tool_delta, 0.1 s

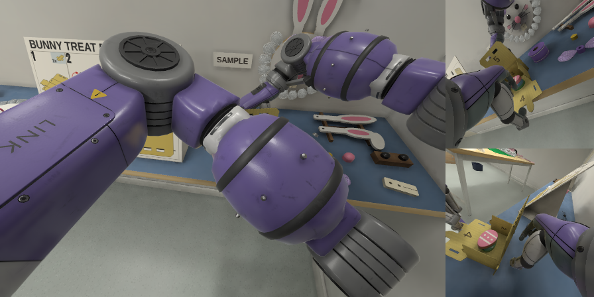R 83 337 360, 1 97 -24, -100 0 -8, 31, tips 15 15 125, 14 78 126, 6 43 75, -10 40 66. L 112 360 183, -16 96 24, 8 26 -96, 32, tips 15 -15 109, 16 -79 111, 6 -44 74, -10 -40 66. Base. Head 1 49. Camera 397, 0 75 66, 100 0 0

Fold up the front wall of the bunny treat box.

R500500499t500500500i500500500m500500499r500500500 L501501505500500500497t500498498i500502499m500501500r500499500 B500500500
